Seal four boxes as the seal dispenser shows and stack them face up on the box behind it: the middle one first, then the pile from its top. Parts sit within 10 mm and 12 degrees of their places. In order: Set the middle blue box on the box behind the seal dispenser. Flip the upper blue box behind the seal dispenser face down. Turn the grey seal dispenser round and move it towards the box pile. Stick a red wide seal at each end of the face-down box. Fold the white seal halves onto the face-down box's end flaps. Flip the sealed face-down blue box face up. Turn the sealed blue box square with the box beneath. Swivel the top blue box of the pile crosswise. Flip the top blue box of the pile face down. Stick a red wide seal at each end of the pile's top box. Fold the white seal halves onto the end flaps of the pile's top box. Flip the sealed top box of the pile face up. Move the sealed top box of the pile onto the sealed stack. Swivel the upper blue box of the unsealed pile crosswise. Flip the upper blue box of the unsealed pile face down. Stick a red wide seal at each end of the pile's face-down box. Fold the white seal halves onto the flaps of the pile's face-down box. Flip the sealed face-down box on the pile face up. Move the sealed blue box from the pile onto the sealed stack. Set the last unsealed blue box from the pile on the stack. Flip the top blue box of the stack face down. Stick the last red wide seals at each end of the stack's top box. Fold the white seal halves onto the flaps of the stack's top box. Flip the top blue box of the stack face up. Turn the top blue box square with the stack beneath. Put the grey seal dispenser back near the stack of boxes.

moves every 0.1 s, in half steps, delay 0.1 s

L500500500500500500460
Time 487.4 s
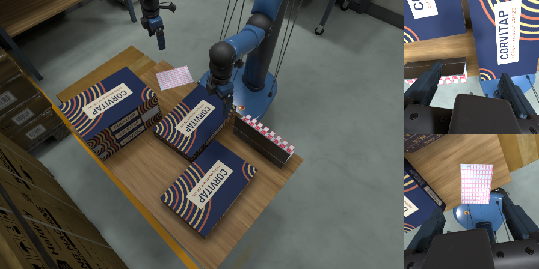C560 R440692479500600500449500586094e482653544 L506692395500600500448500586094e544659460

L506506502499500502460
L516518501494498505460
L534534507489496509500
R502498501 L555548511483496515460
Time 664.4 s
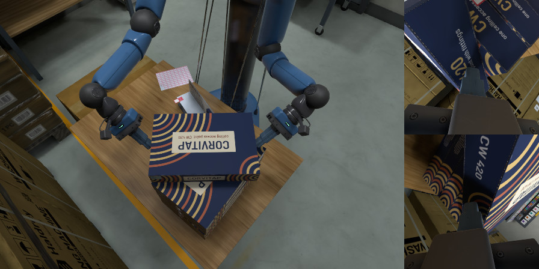C560 R449689348562571466579445528000e442644442 L535689350429557459570559461000e554676448

R514482500 L487482501
R514478500 L490478500
R516478501 L491478503
R516482501 L491482503
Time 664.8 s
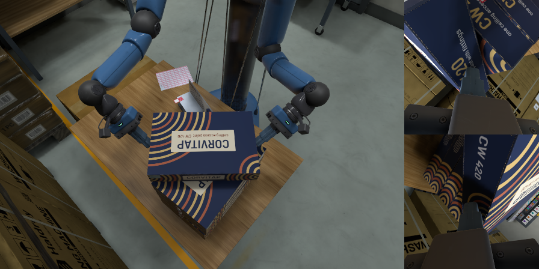C560 R448686348561571466579445527000e442644443 L535686350429558459571559461000e554676447

hold
R514496500
L490496500
hold
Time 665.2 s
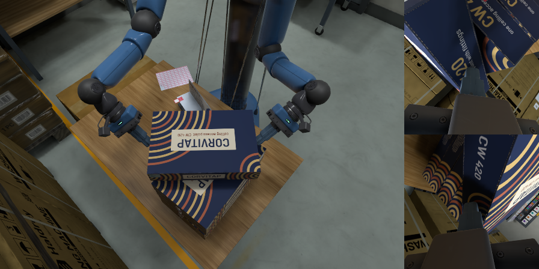C560 R448685348561572466579445527000e442644442 L535686350429558459571559461000e554676447

hold
R512488501492496494500 L486488500492504504500
R506480502484496491500 L482480498484508509500
R501474503476494489500 L476472496475512512500
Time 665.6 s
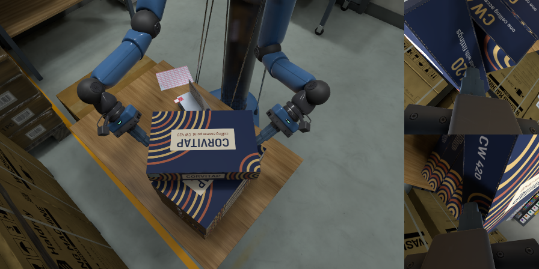C560 R448683348563569463578446531000e441645444 L534684349427554457569558456000e554676447

R496468502470492484500 L472464495468516514500
R493464503465492483500 L472462495465518515500
R494464505466492486500 L472464495467518513500
R494464508465492488500 L473466496465518512500
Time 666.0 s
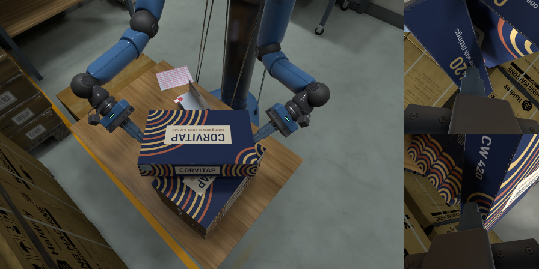C560 R443676349571550450571449549000e439649449 L529676348418535455557549433000e554676448

R494464508465490488500 L473466496465518512500
R495468511465490488500 L473466496466518511500
R494466513464490489500 L473470496464520509500
R494468515464490492500 L473472496464520509500
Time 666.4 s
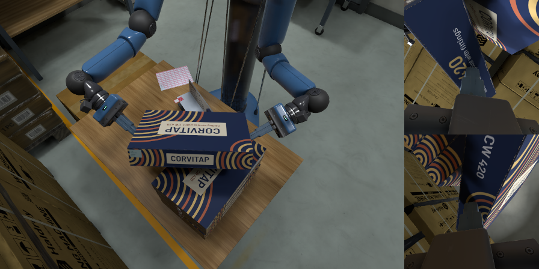C560 R439670351577531444564460565000e436651453 L525671346410518460544532416000e555676445

R495470518465490495500 L473474496465518508500
R496474519465488495500 L475476497465518508500
R495474521463488497500 L474476499464520509500
R495474521464488499500 L473478496463518508500
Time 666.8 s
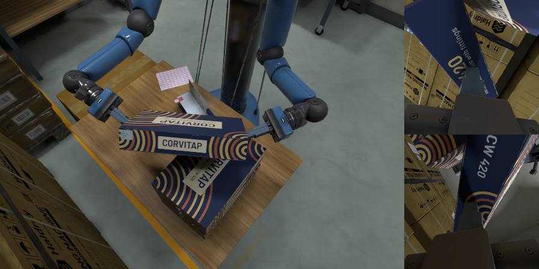C560 R437666355580517443559475577000e433652455 L522667345405505468532514407000e556676440

R496478524464488499500 L473480496464518507500
R497480525464488502500 L475482497465518508500
R497484525465488505500 L475484497465518508500
R497486525465488505500 L475486497464518507500
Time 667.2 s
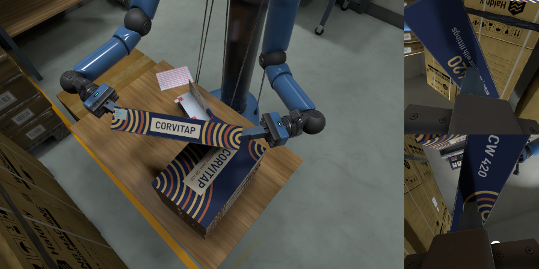C560 R434662360585505447553497585000e431651456 L518664344402494480520490403000e557676433

R499488526465488508500 L473488496463516508500
R499488526466488511500 L474488499464516509500
R500490524466488511500 L473488501464516507500
R499492523467488513500 L474490499464516507500
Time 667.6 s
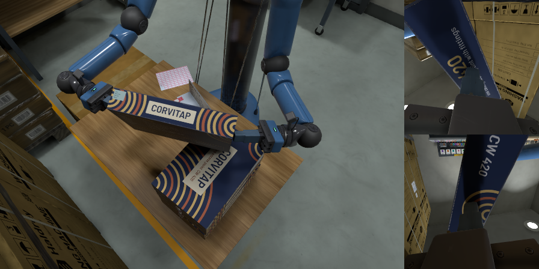C560 R432661366589498454546523586000e428649456 L513663343401485494511466407000e558674425

R500494522467488516500 L473490501463518508500
R499494519467490516500 L473492501464516507500
R498496518467490516500 L473492503464514507500
R498498518468490519500 L473494503464514507500
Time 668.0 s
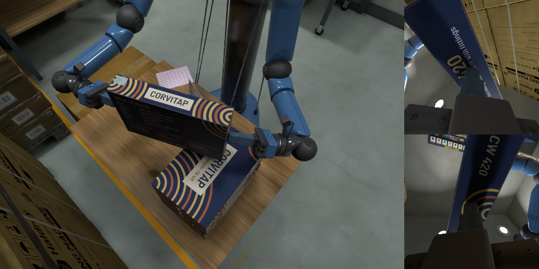C560 R429661371592499461535548581000e425646455 L509663342402481510503442418000e558672416

R499498516468490522500 L473494503464516507500
R496498512470490523500 L475496505462514506500
R497500508470492523500 L473498503462512506500
R495502507471492524500 L473502503462512506500
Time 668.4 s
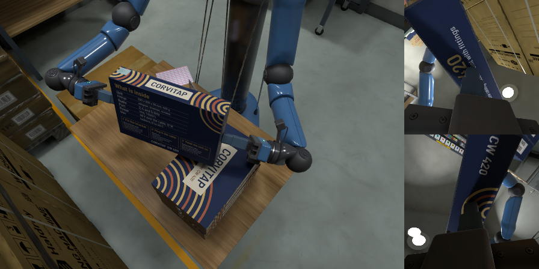C560 R427662374594506466521569569000e423644454 L505663342405482525498422437000e557669407

R497502505471492524500 L473502503462512503500
R494502501472492527500 L474502502462510503500
R494504498474490528500 L476506500462510503500
R495506494474490528500 L475508497461508500500
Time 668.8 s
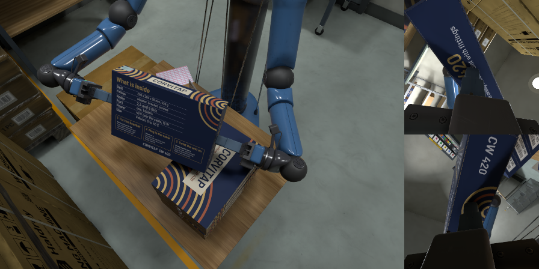C560 R423663375593518469502584554000e421641453 L501665341407489536496408462000e555665399

R492508490474492528500 L476508496461506500500
R496510485475492529500 L480508491462504498500
R498510482475494529500 L483510486462504496500
R503512478478494529500 L486512481460504494500
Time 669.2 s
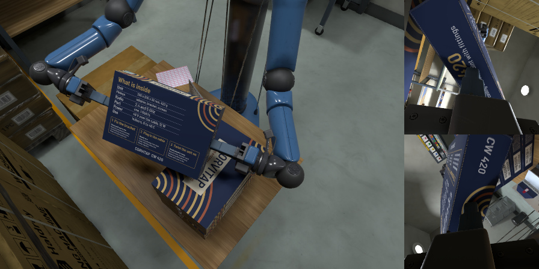C560 R420666372589532469480591537000e420638451 L498668338409503541493401490000e554661394

R507516473478496529500 L491514477461502493500
R513518467478496529500 L498514472462500491500
R517522465478498529500 L502516465462500491500
R522522461478500529500 L506516460461500490500
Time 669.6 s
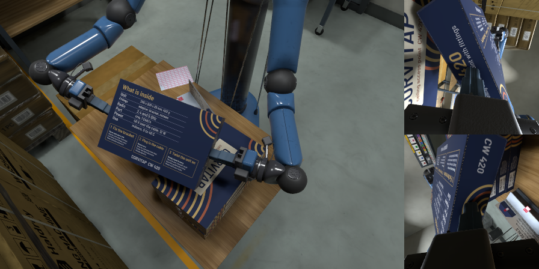C560 R421672365580548464457588521000e422639449 L498673329410522537485404522000e554657388

R526524459481502528500 L510516458462498488500
R529524457482504526500 L512518457463496487500
R534524458480506525500 L515520454463496487500
R537524457480506525500 L516524453464496489500
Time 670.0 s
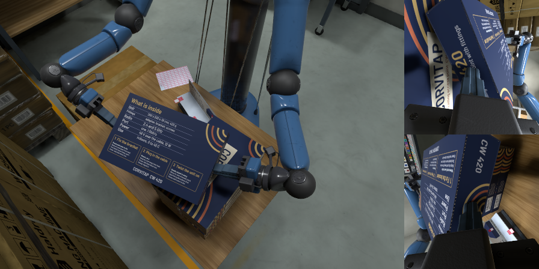C560 R425678356567558454440579512000e429645450 L503679319412540526475415547000e555654384

R539526457482506526500 L517526451464494489500
R541528455482508526500 L515526450464492489500
R542528456481510524500 L514526451464492489500
R539526464485508519500 L511526459470494491500
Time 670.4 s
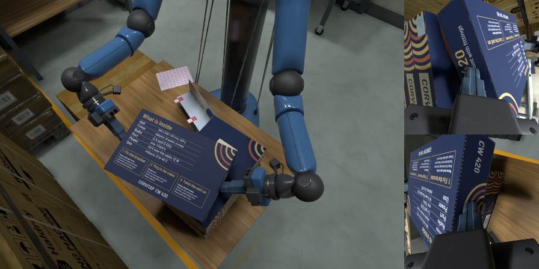C560 R431684348553564444427568509000e438651452 L507685308415552510466431564000e556653382

R534524472488506514500 L507524473479496495500
R522518481 L499520487488498499500
R516510491496500499500 L494514498
R506502499 L496506502
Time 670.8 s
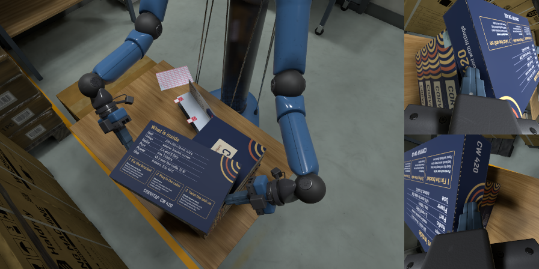C560 R433689345546565439423563508000e441653453 L510689303416555502462439570000e557652382

R498498503 L503500499
R491484506 L509486494
R485472507 L514472490500500500500
R487468508 L515466493
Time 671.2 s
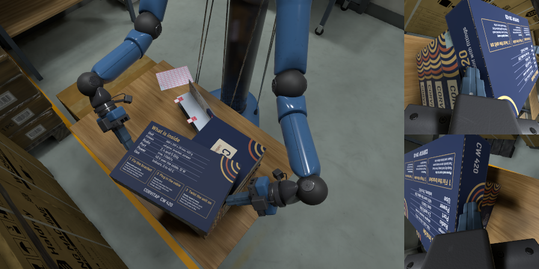C560 R431686346547564439423564508000e440653453 L512686302416555503462439570000e557651381

R494466505 L509466497
R498480503 L504478501
hold
R498500499
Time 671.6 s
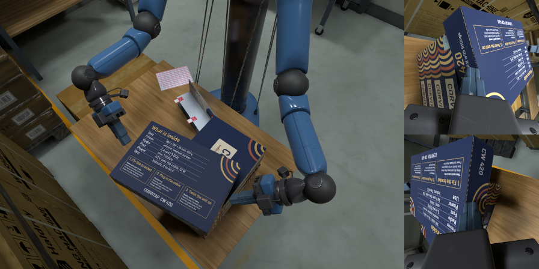C560 R431683347547564439423564508000e440653453 L513683302416555503462439570000e558650380

hold
R499498502499500502536 L502498501500500500536
R498502511499498502500 L513500509497502498500
R494510523501494503500 L529502522491504496500
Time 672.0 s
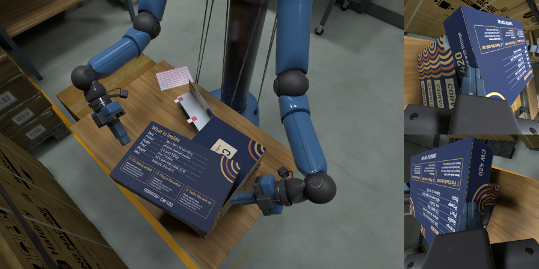C560 R430683347547564439423563507000e440654454 L514683302417555503462440570000e558651381

R490520542504490505500 L548504543484510491500
R491528559507486507500 L563504563476514489500
R496534570509484508500 L564506580472518488500
R499540575510482510500 L555510593470520484500
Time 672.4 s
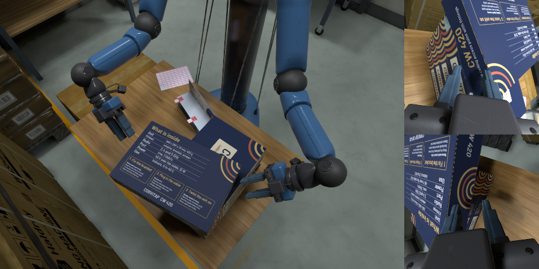C560 R429689359549569447419559502036e440658459 L526684315421562500465455583036e562661393

R507544575510482510500 L527512601470522484500
R513544572512480508500 L496512604470524484500
R515544566512482508500 L467510601474526485500
R517540560509482508500 L443508594477528484500
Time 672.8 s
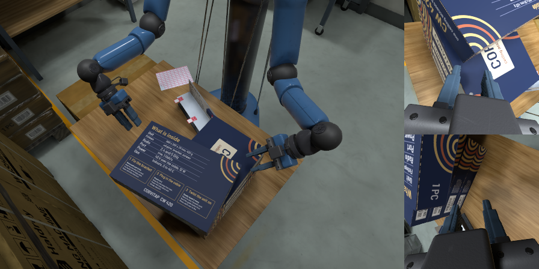C560 R431699375551576459416554495036e443663466 L527686337430571498477479595036e559671413

R520538555509484508500 L427504585481528485500
R521536551510484507500 L420502581485528487500
R520534548510484507500 L417502579487528486500
R521532546508486506500 L415504575489528485500
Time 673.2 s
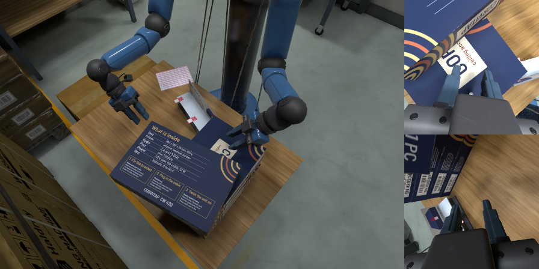C560 R435707387551581471414549488036e447666472 L510687356438579502496494600036e553675426

R521534546508486506500 L415506575490528486500
R521532546508484506500 L415510575493530485500
R522532549508484506500 L417520574494532484500
R523534552508484506500 L423532573494534481500
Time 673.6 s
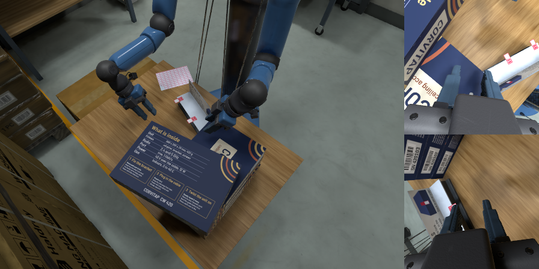C560 R441715399549585483414546480036e451670477 L489691374452587510521500598036e550675432

R524536553510484507500 L428544572496536478500
R526538554509482508500 L435556569497536476500
R528538558510480507500 L445566569499538473500
R527540563510480507500 L455574566499540470500
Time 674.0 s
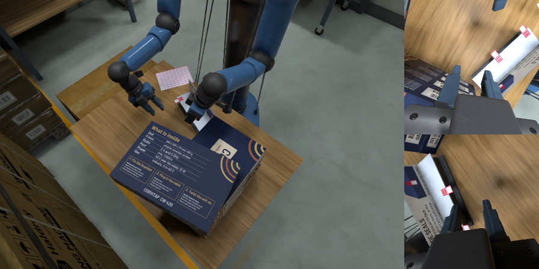C560 R446723410547588495414543472036e455672484 L477702388472594518544496590036e544675432

R527540563510480507500 L467580562500542468500
R528540565510480507500 L477584557501544467500
R526540564510480507500 L491586552504544466500
R526538564510480507500 L501586544504542466500
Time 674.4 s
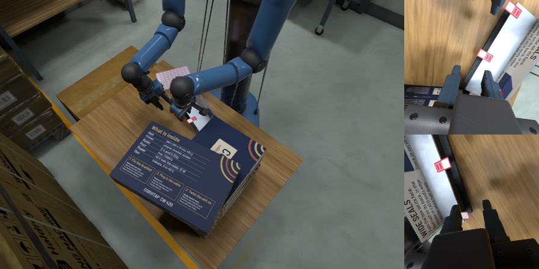C560 R452732424541591508417541462036e461675492 L471721401504597523568480570036e535673431

R526536561510480507500 L510582538504540466500
R523532555510482507500 L514574532504536469500
R516524540507486505500 L513554523503526478500
R509514526503492502500 L510532514502516487500
